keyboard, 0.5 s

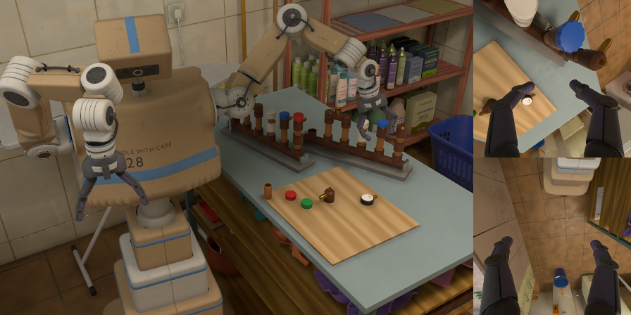R -305 710 932, 0 100 0, 94 0 35, 126, tips 0 -74 146, 0 74 147. L 436 850 1472, 31 95 -4, 95 -31 2, 58, tips 0 37 146, 0 -37 146. Base. Camera 1826, -2 53 85, 100 4 0

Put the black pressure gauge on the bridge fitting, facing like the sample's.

L> a25 f45 s59 i17 e29 l11
